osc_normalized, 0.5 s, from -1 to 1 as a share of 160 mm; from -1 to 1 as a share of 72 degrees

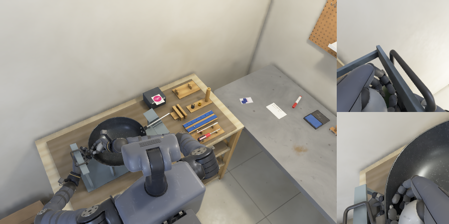R 555 117 177, 16 86 -49, 84 -38 -39, 3, tips 17 34 106, 18 60 107, 7 44 70, -10 41 62, -22 40 56. L 557 118 177, -4 -94 35, -99 -1 -14, 0, tips 17 -36 106, 19 -54 107, 7 -44 65, -10 -43 57, -22 -41 52. Base. Camera -294 184 1478, 52 -34 -78, -52 -85 2

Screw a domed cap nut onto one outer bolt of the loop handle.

[-0.001, -0.002, 0.002, 0.000, 0.000, 0.000, 1.00, -0.001, 0.027, 0.001, -0.001, -0.032, 0.002, -0.006, 0.002, 0.016, 0.000, -0.006, 0.024, 0.005, -0.007, 0.017, 0.000, 0.000, 0.000, 0.000, 0.000, 0.000, 1.00, 0.000, 0.000, 0.000, 0.000, 0.000, 0.000, 0.000, 0.000, 0.000, 0.000, 0.000, 0.000, 0.000, 0.000, 0.000, 0.000, 0.000, 0.000]
